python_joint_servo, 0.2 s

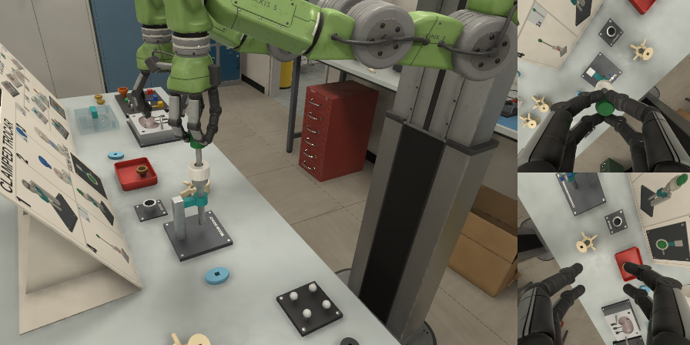R joints 5 8 55 54 107 162 124, 560 -239 1075, 0 0 -100, 93 -36 0, 58, tips 19 -37 147, 18 37 147, -18 38 147, -18 -38 147. L joints -25 20 62 27 55 -141 118, 560 -31 1097, -1 0 -100, -79 -62 0, 1, tips 19 9 145, 18 -7 145, -18 -5 145, -18 6 146. Torso joints 841. Base. Camera 770 550 1389, -44 -74 -52, -87 49 4
right.servo_j([0.086, 0.147, 0.964, 0.944, 1.873, 2.833, 2.156])
right.gripper.move(0.058)
right.move_thumb(0.019, -0.037, 0.147)
right.move_index(0.018, 0.037, 0.147)
right.move_middle(-0.018, 0.038, 0.147)
right.move_ring(-0.018, -0.038, 0.147)
left.servo_j([-0.445, 0.357, 1.086, 0.463, 0.956, -2.463, 2.066])
left.gripper.move(0.001)
left.move_thumb(0.019, 0.009, 0.145)
left.move_index(0.018, -0.007, 0.145)
left.move_middle(-0.018, -0.005, 0.145)
left.move_ring(-0.018, 0.006, 0.146)
torso.move(0.841)
base.move(0.000, 0.000, 0.000)

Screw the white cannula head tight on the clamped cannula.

right.servo_j([0.087, 0.146, 0.966, 0.944, 1.873, 2.834, 2.156])
right.move_thumb(0.018, -0.038, 0.146)
left.servo_j([-0.445, 0.323, 1.003, 0.529, 0.877, -2.355, 1.988])
left.gripper.move(0.000)
left.move_thumb(0.018, 0.004, 0.143)
left.move_index(0.018, 0.003, 0.141)
left.move_middle(-0.018, 0.005, 0.140)
left.move_ring(-0.018, -0.005, 0.141)
